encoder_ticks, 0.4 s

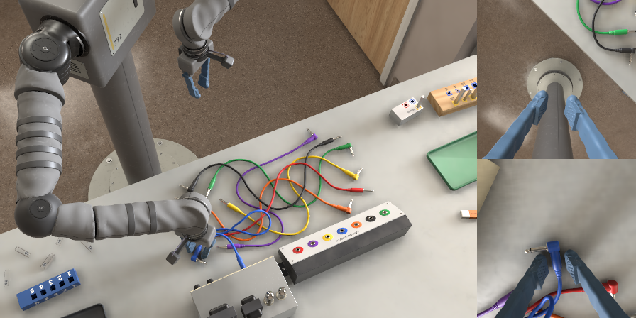R joints 71 65 -94 101 -126 85 -77, 478 -389 15, 0 0 -100, -100 -1 0, 26. L joints 104 14 -98 125 -110 94 -109, 316 -17 209, 0 0 -100, -17 -98 0, 26. Camera 767 -806 1411, -19 45 -87, 92 40 1
2860,2787,982,3196,610,3012,1172,26,3233,2212,930,3473,802,3115,807,26

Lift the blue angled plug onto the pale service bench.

2857,2785,981,3194,609,3009,1172,0,3233,2212,930,3473,802,3115,806,26
